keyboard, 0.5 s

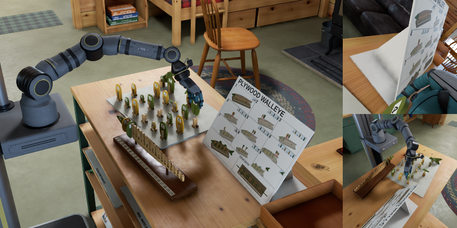R 97 934 1557, 10 99 7, 61 0 -79, 28, tips 13 11 105, 13 66 105, 5 38 53. Base. Camera 1059, 0 53 85, 100 0 0

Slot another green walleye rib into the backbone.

> a49 r34 s26 q20 x15
